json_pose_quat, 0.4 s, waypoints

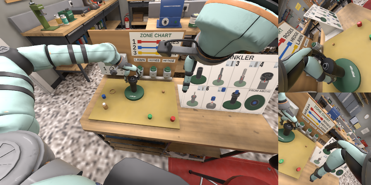R 404 -14 322, 0 0 -100, 100 0 0, 81, tips 13 -10 103, 18 89 104, 3 90 105. L 531 228 137, -1 1 -100, -65 76 2, 58, tips 13 -3 104, 18 -73 105, 3 -74 105. Camera 145 31 528, 59 25 -76, 34 -94 -5
{"right": {"position": [0.404, -0.014, 0.322], "rotation": [0.000, -0.707, -0.707, 0.002], "gripper": 0.081, "thumb": [0.013, -0.010, 0.103], "index": [0.018, 0.089, 0.104], "middle": [0.003, 0.090, 0.105]}, "left": {"position": [0.531, 0.228, 0.137], "rotation": [0.003, 0.346, -0.938, -0.007], "gripper": 0.058, "thumb": [0.013, -0.003, 0.104], "index": [0.018, -0.073, 0.105], "middle": [0.003, -0.074, 0.105]}}

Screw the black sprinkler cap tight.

{"right": {"position": [0.405, -0.015, 0.322], "rotation": [0.001, -0.707, -0.707, 0.001]}, "left": {"position": [0.534, 0.227, 0.137], "rotation": [0.003, 0.689, -0.724, -0.002], "thumb": [0.013, -0.004, 0.104], "index": [0.018, -0.074, 0.105], "middle": [0.003, -0.073, 0.105]}}
